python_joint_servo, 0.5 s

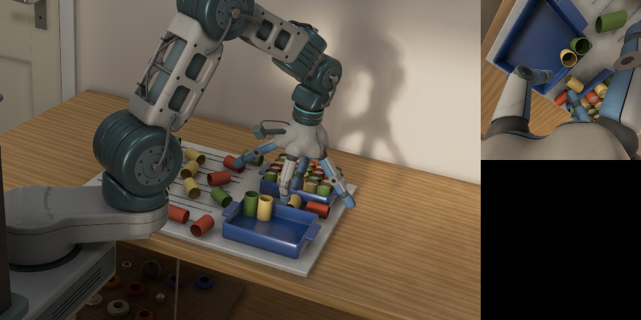R joints 54 -21 22 105 -7 54 -24, 486 -312 91, 1 7 -100, 100 -5 1, 40, tips 0 -29 157, 124 0 138, 0 29 158, -124 0 138. Torso joints 536. Base. Camera -736 -620 764, 85 29 -44, 37 -93 9
arm.servo_j([0.942, -0.375, 0.384, 1.840, -0.116, 0.944, -0.423])
arm.gripper.move(0.040)
arm.move_thumb(0.000, -0.029, 0.157)
arm.move_index(0.124, 0.000, 0.138)
arm.move_middle(0.000, 0.029, 0.158)
arm.move_ring(-0.124, 0.000, 0.138)
torso.move(0.536)
base.move(0.000, 0.000, 0.000)

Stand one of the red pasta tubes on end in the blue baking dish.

arm.servo_j([0.864, -0.240, 0.505, 1.660, -0.163, 1.088, -0.081])
arm.move_index(0.123, 0.000, 0.138)
arm.move_middle(0.000, 0.029, 0.157)
arm.move_ring(-0.123, 0.000, 0.138)
